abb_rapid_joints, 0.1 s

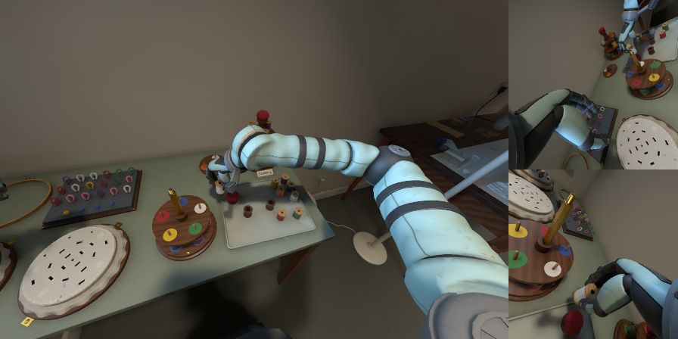R joints 82 57 -61 115 83 -77 63, 533 -71 129, 0 0 -100, 80 60 0, 20, tips 12 21 104, 21 53 105, 5 54 105. L joints 75 108 -43 122 129 -67 23, 466 295 272, 0 -1 -100, -82 57 0, 39, tips 12 -13 104, 20 -65 105, 5 -65 105. Torso joints 148. Base. Head -20 31. Camera 212 -30 519, 64 -29 -71, -33 -94 9
T_ROB_R: MoveAbsJ [82.1,57.0,-60.7,115.0,82.9,-76.8,63.3], vmax, fine, tool0;
T_ROB_R: g_MoveTo 19.7;
T_ROB_R: Set_thumb [12.3,21.5,104.1];
T_ROB_R: Set_index [20.7,53.4,105.2];
T_ROB_R: Set_middle [4.7,54.1,105.1];
T_ROB_L: MoveAbsJ [74.9,108.3,-43.0,122.0,129.0,-67.2,23.4], vmax, fine, tool0;
T_ROB_L: g_MoveTo 38.8;
T_ROB_L: Set_thumb [12.4,-13.5,104.2];
T_ROB_L: Set_index [20.1,-65.0,105.4];
T_ROB_L: Set_middle [5.4,-64.9,105.2];
Set_torso [147.9];
Set_base [0.0,0.0,0.0];
Set_head [-19.8,31.3];

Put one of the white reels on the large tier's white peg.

T_ROB_R: MoveAbsJ [86.2,50.9,-62.9,116.4,82.1,-82.0,73.0], vmax, fine, tool0;
T_ROB_R: g_MoveTo 5.0;
T_ROB_R: Set_thumb [13.7,37.7,99.2];
T_ROB_R: Set_index [19.0,45.4,102.9];
T_ROB_R: Set_middle [5.0,46.6,102.3];
T_ROB_L: MoveAbsJ [74.9,108.3,-43.0,122.0,129.0,-67.1,23.4], vmax, fine, tool0;
T_ROB_L: g_MoveTo 39.4;
T_ROB_L: Set_thumb [12.5,-13.5,104.2];
T_ROB_L: Set_index [20.1,-65.6,105.4];
T_ROB_L: Set_middle [5.4,-64.6,105.1];
Set_base [0.0,-0.1,0.0];
